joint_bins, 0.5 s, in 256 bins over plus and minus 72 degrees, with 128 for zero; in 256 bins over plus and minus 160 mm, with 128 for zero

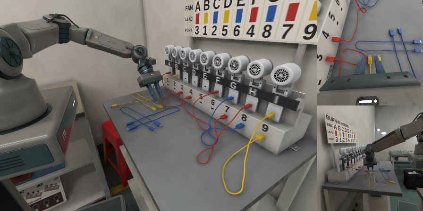R joints -82 82 -68 100 49 51 73, 513 194 853, 19 -54 -82, -94 -34 1, 26. Torso joints 583. Camera 310 -468 1173, 26 85 -46, 94 -32 -7

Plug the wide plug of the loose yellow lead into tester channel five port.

125 131 126 124 129 134 133 61 128
